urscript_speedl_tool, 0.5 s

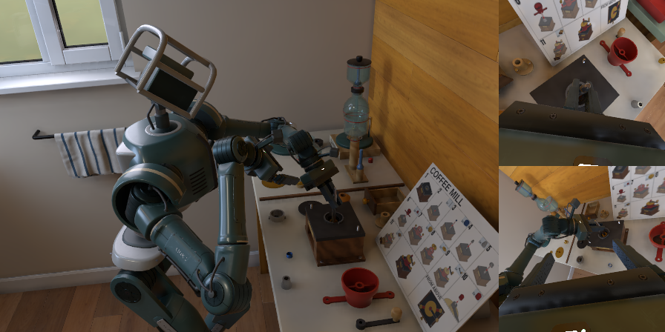R 46 579 1007, 56 55 62, 50 37 -78, 110. L 209 775 1103, 46 76 -47, -71 0 -70, 11. Base. Camera 933, -3 50 87, 100 6 0

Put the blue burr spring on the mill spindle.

speedl(in_tool([0.000, 0.000, 0.000, 0.00, 0.00, 0.00]), a=5) # right
rq_move(0) # right
speedl(in_tool([0.000, 0.000, 0.001, 0.00, 0.00, 0.00]), a=5) # left
rq_move(189) # left
set_base([0.000, 0.000, 0.000])
